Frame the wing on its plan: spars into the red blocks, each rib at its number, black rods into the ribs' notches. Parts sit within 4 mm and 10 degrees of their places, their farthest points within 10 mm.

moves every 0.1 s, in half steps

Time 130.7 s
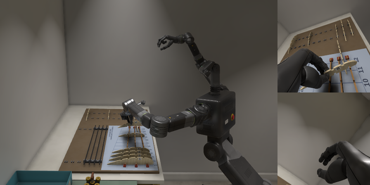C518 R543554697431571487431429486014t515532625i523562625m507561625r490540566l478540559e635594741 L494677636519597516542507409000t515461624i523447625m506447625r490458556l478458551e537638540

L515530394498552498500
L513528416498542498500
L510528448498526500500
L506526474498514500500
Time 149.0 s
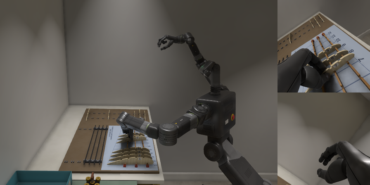C518 R543554697430571487431429486014t515532625i523562625m507561625r490540566l478540559e634594741 L498691606516599505501505400000t518460623i519447625m503449624r490457556l478459551e546643532

Li498499500
L504502500t500501499i498498499m499498499
Lt500502500i499498500m500498500
L502494500t499505501i500494500m500494501r500502502l500501502
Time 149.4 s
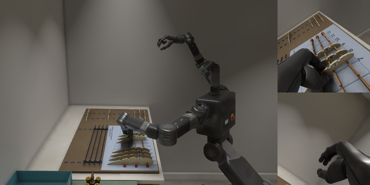C518 R543554697431571487431429486014t515532625i523562625m507561625r490540566l478540559e634594741 L498692606517598505501504400002t518463623i516445625m503447624r490457556l478459551e547643531

L502492500t499504501i502495500m501494501r500502504l500500502
L502484500t498503501i504496500m502495501l500501503
L504476500500498502500t498501500i505498500r500502504
L510468500500498504500t498501500m502498500r500501505l501502504
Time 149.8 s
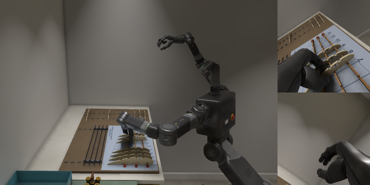C518 R543554697430571487431429486014t515532625i523562625m507561625r490540566l478540559e634594741 L498690606517598505502504400012t516467624i520439625m505440625r490459560l478460554e547643531

L520470500500498508500i503499500
L534476498502496514500i502500500m501499500r500499503l501501503
L544486498502494520500r500500502l500500502
L548492498502494520500r500500502
